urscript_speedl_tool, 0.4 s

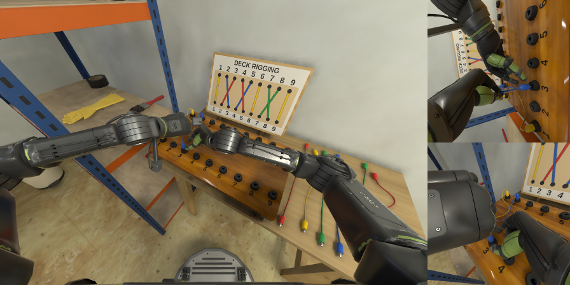R -101 425 403, -72 70 4, 7 1 100, 16, tips 15 26 124, 15 69 125, 6 44 74, -10 40 66, -21 39 59. L -131 368 418, -24 68 69, -94 1 -33, 0, tips 11 -46 124, 17 -52 126, 6 -46 63, -10 -43 56, -22 -42 51. Base. Head 0 46. Camera 526, 0 72 69, 100 0 0

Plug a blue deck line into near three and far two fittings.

speedl(in_tool([0.021, 0.001, 0.035, 0.00, 0.00, 0.00]), a=5) # right
rq_move(214) # right
set_thumb([0.000, 0.000, 0.000]) # right
set_index([0.000, 0.000, 0.000]) # right
set_middle([0.000, 0.000, 0.000]) # right
set_ring([0.000, 0.000, 0.000]) # right
set_little([0.000, 0.000, 0.000]) # right
speedl(in_tool([0.000, 0.000, 0.001, 0.00, 0.00, 0.00]), a=5) # left
rq_move(255) # left
set_thumb([0.000, 0.000, 0.000]) # left
set_index([0.000, 0.000, 0.000]) # left
set_middle([0.000, 0.000, 0.000]) # left
set_ring([0.000, 0.000, 0.000]) # left
set_little([0.000, 0.000, 0.000]) # left
set_base([0.000, 0.000, 0.000])
set_head([0.00, 0.00])
